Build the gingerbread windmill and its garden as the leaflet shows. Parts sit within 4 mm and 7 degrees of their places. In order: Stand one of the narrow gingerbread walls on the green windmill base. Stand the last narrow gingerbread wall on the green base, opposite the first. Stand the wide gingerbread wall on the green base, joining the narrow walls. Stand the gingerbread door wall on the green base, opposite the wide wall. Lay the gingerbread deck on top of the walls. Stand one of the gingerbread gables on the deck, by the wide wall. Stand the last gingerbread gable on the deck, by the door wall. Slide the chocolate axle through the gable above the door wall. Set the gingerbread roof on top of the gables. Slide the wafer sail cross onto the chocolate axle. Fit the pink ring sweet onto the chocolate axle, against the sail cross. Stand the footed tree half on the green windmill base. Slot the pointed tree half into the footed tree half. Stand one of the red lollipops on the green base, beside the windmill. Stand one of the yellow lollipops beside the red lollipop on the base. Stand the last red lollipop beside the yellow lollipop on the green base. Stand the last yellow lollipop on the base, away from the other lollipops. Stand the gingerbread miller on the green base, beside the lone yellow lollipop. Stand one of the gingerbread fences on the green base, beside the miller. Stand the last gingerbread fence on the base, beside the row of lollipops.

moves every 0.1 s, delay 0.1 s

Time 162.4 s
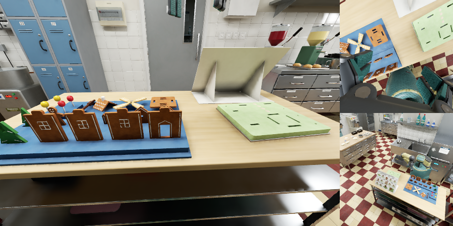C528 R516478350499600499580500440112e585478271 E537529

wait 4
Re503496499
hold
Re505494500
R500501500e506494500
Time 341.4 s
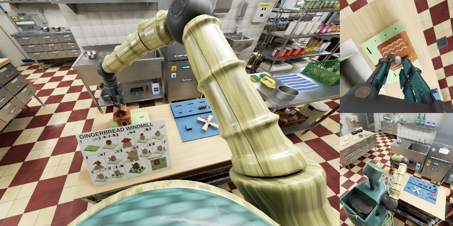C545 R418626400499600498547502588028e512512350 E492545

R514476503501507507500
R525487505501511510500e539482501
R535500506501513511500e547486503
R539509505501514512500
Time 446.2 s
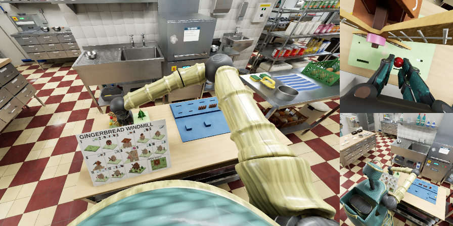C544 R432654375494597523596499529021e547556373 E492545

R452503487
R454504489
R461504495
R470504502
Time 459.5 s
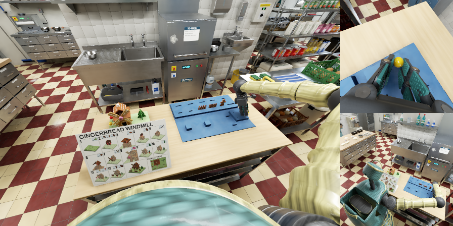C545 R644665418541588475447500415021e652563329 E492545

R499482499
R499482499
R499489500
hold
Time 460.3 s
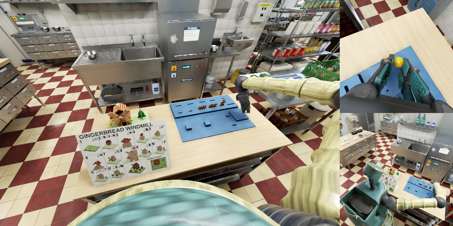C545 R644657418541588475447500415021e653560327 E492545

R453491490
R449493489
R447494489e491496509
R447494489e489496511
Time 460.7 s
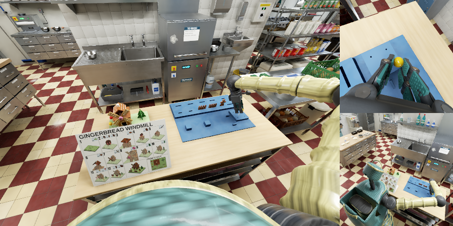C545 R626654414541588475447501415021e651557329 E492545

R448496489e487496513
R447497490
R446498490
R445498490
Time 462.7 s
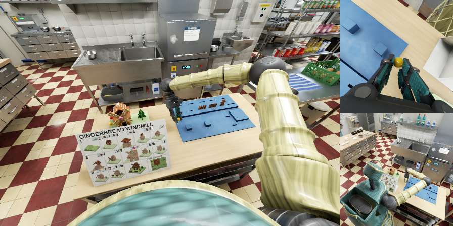C544 R509652391527587459417499444021e593556367 E492545

R447503490500509501500
R448504490500509500500
R448506491500509500500
R448507493500508501500
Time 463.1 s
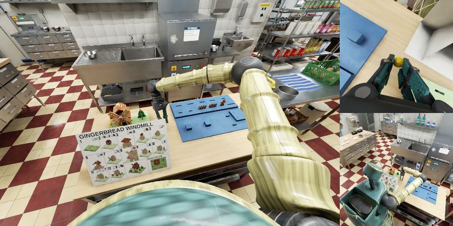C544 R486653386522587455411500455021e577558371 E492545

R453508494500508501500e468513505
R461508496500507501500e472514504
R471507497500505501500
R481505498500504501500
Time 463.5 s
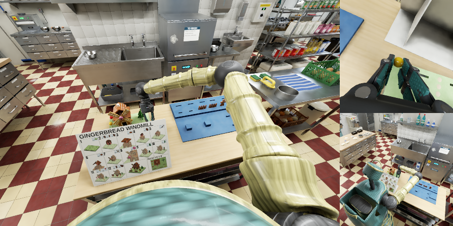C544 R466656383517586453406499466021e561563374 E492545

R490502499
hold
hold
hold
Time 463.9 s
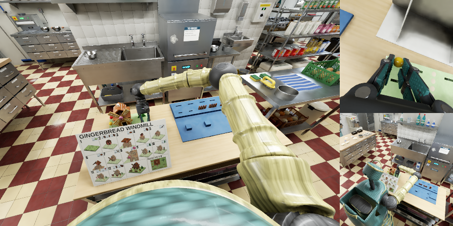C544 R460658383514587452405499469021e557565374 E492545

hold
hold
R501500500
R501501501
hold
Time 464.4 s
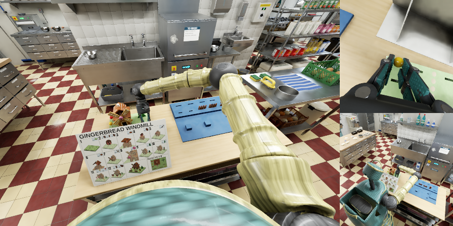C544 R460658383514587452405499469021e558565374 E492545

hold
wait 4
R500501499
R500503499499500499500
R500504500
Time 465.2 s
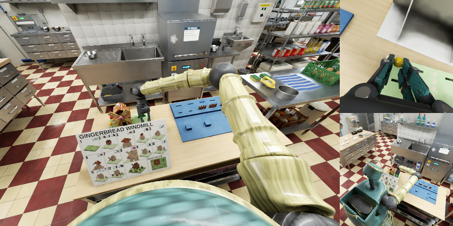C544 R460658383514587452405499469021e558565374 E492545

R499505500
R499508499
R500510499
R500511500
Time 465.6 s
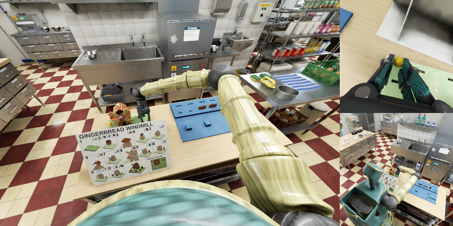C544 R460661383515586451405499469021e556567374 E492545

R500510500
R500506500
hold
hold
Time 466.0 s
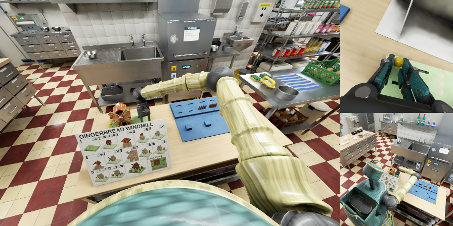C545 R460665383515586451405499469021e556569374 E492545

hold
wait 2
R500501499500500500514
R500501499500500500511
hold
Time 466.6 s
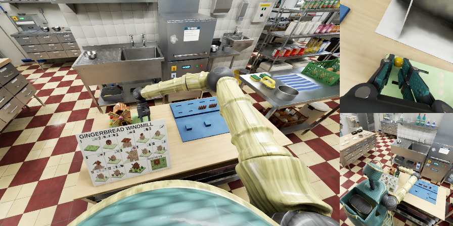C544 R460665383515586451405499469021e556569375 E492545

hold
R499493503
R497483509
R498478513
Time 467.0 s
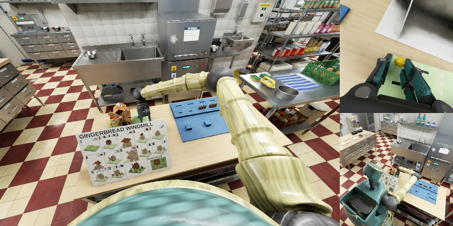C544 R460664383515586451405499469032e556569374 E492545

R503481513
R515486514500500500494
R530489517
R542491520501498500500
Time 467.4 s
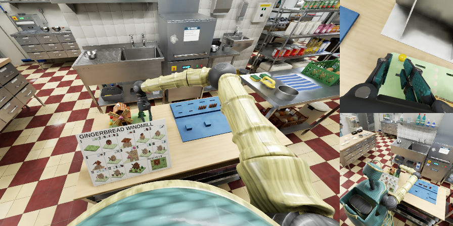C544 R463656389515586451405499469027e558564374 E492545

R547492521501494502500
R548493521502489503500
R549495521503485504500
R549495521503483505500e538495492
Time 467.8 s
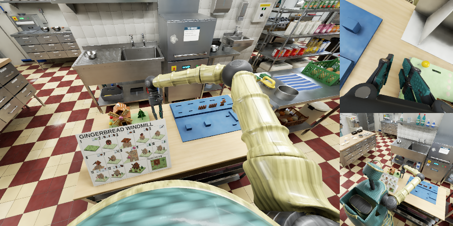C544 R482652398516588454408496461026e572561372 E492545

R549495520503483505500e538496491
R549495520504483505500e537495490
R548496520504483505500e536495489
R548496520503483505500e538499487
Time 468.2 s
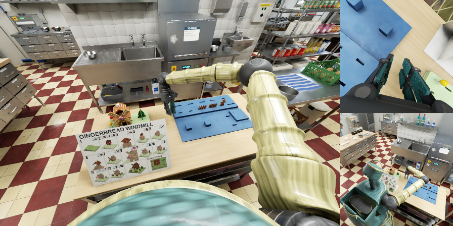C545 R504650407519591464422492438026e589558369 E492545

R549496520503483505500e537498486
R549496520504483505500e537496484
R548496520504483506500e535497484
R548497519503483506500e535501483
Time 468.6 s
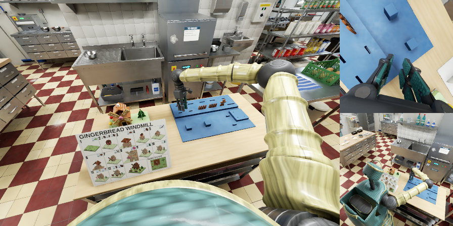C545 R526649417518595474441489420026e606557362 E492545

R549497519503483505500e534501482
R549497519504483505500e534503481
R549497518504483505500
R549497518503484505500
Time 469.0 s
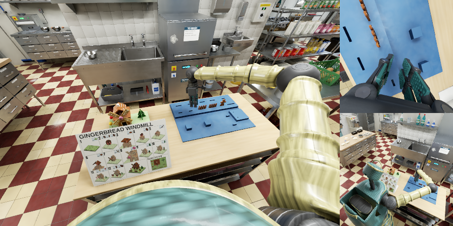C545 R548648425515597483466489407026e621558354 E492545

R548497519503484506500
R548498519504483506500
R549499518504483505500
R549499518504483505500
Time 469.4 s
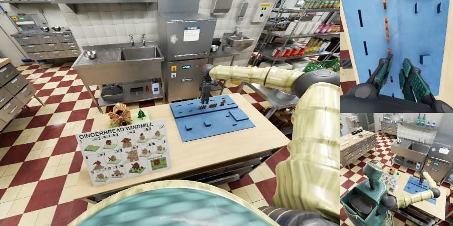C545 R570647434509599491491492401026e634560346 E492545

R548500517503483506500
R549501517503485505500e518511485
R549502516503489503500e515512487
R545503514502493502500e510509491
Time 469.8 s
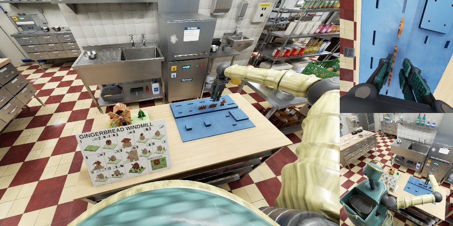C544 R592647442501600498517497401026e643563339 E492545

R538502511e505505496
R528502508e502501498
R519500505e501500499
R511499503
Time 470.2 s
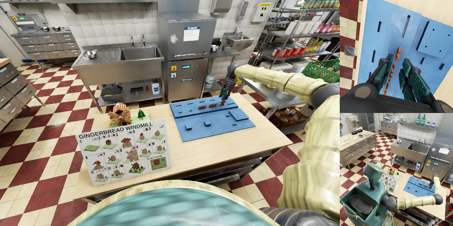C545 R609649447498600499523499403026e646566336 E492545

hold
R500499500
hold
R499499499
hold
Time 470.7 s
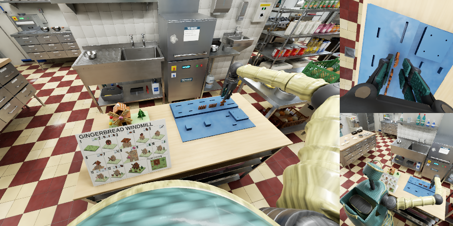C545 R612648448499600499523500403026e646566336 E492545

hold
R499499499
R498499498
hold
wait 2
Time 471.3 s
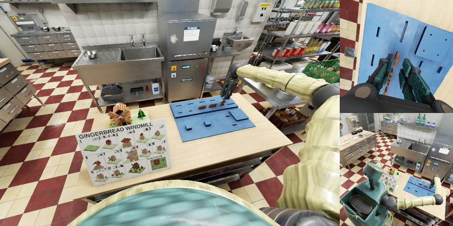C545 R612648447499600499523500403026e646566336 E492545

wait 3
R500507500
R500514500
R500517500
R500516501
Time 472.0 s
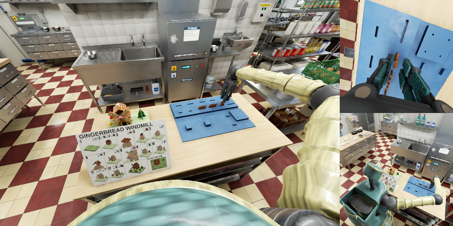C545 R612653448499600499523499403026e646567336 E492545

R500514500
R499510499
R499504499
hold
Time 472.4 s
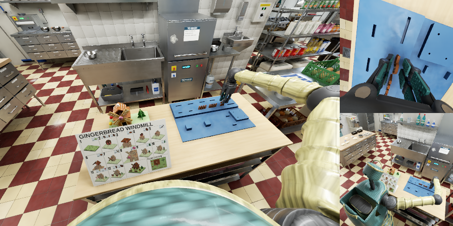C545 R612658448499600499523499403026e645569337 E492545

hold
R499499500500500500474
hold
hold
hold
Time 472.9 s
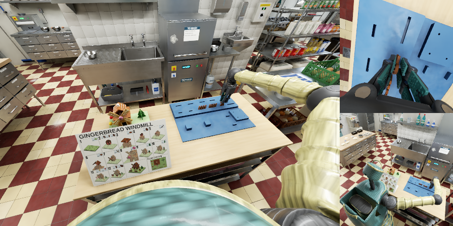C545 R612658448499600499523500403006e645569337 E492545

hold
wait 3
R499496500
R499489500
R500483500
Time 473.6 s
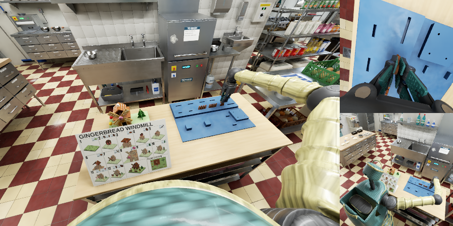C545 R612657448499600499523500403007e645569337 E492545

R500481499
R499486499
hold
R499498500
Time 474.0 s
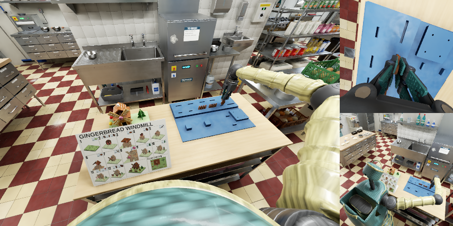C544 R612651448499600499523500403007e646567336 E492545

hold
hold
R489495487
R477492476500499500500
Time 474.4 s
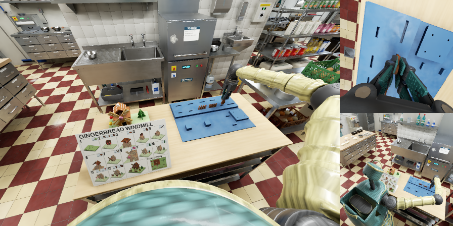C545 R611651447499600499523499403007e646566336 E492545

R466491471
R457493471
R453496475499499500500e502498497
R451498478e497500503
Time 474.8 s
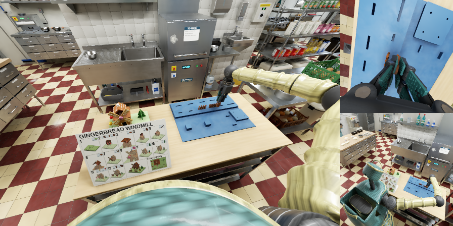C544 R596648435500600500524500403007e650564332 E492545

R450499480499499501500
R450500480
R449500482
R447500484500499500500
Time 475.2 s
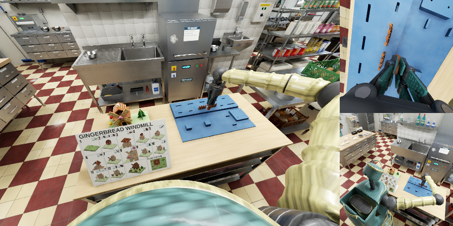C544 R574647426499600499525499403007e647563334 E492545

R447501485
R448501485500499501500e482501517
R449501485500499501500
R449501485
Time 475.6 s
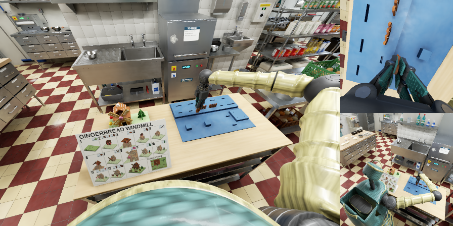C545 R552648419499600499526500403007e640562341 E492545

R448501485500499500500
R448500486
R448500485500499500500
R449500485e471501519
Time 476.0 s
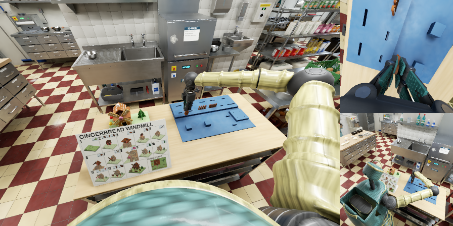C545 R529649413500600499527499404007e628560350 E492545

R449500486500499501500
R449500486
R448498485500499500500
R448498484500499500500
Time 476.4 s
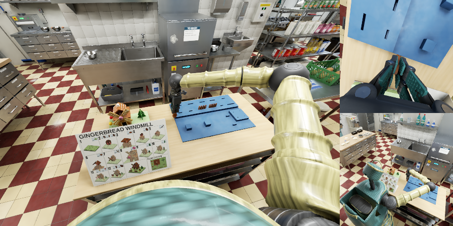C545 R506648407500600499528499404007e614559359 E492545

R449498483e463500516
R450498483500499501500e465501514
R451498483e463500513
R450499482500499500500e461499512
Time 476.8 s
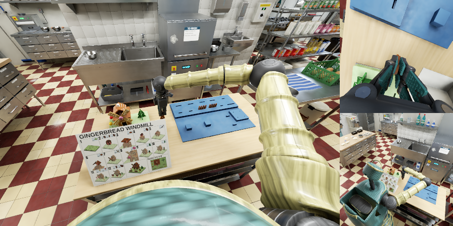C544 R484648399500600499530499405007e597558366 E492545

R450501482e459500511
R453503483e458503510
R460506486
R468508491
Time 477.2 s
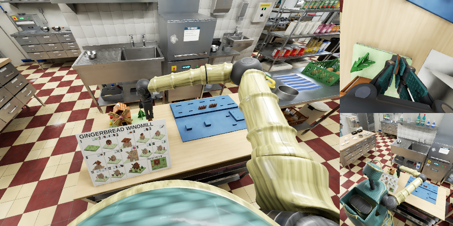C544 R463649392501600499531499405007e578558371 E492545

R478508495
R486506497
hold
R499500499
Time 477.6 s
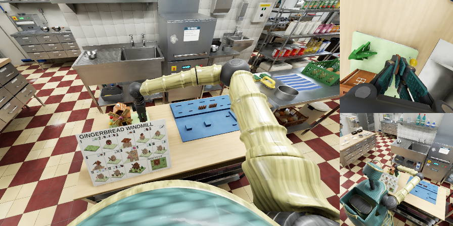C544 R454652390500600499530499405007e568560373 E492545

hold
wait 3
R500500500
R500500501
hold
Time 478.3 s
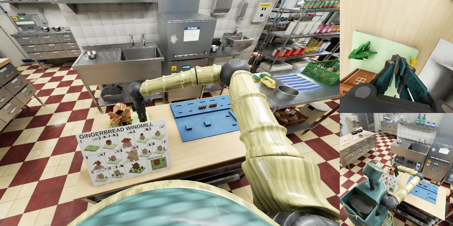C544 R454652390500600499530499405007e568561373 E492545

R500500500
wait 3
R500500500
hold
hold
R500503499
R500506499
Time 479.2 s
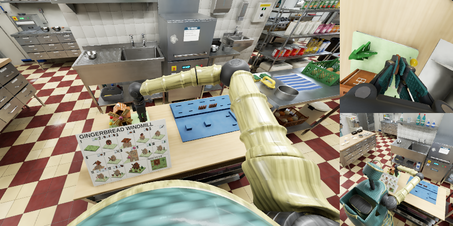C544 R455652390500600499530499405007e568561373 E492545

R499506499
R499506500
R500507500
R500509500
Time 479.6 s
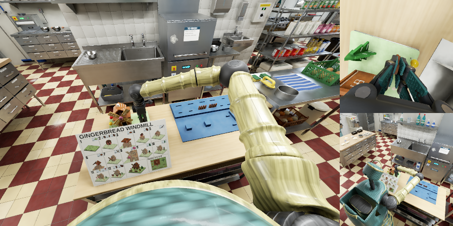C544 R454655390500600499530499405007e567562373 E492545

R500511500
R500511500
R499506499
R500503499
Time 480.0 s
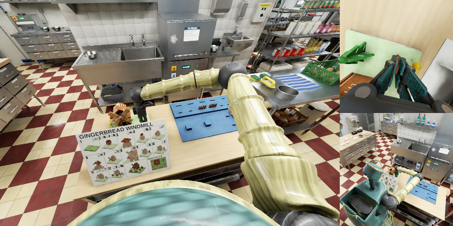C544 R454659390500600499530499405007e567564374 E492545

hold
hold
R500503500500500500500
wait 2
R500503500500500500515
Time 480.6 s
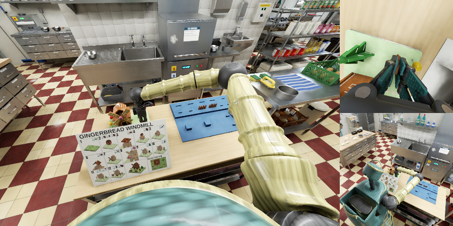C544 R454659390500600500530500405007e567564374 E492545

hold
hold
hold
R500492499
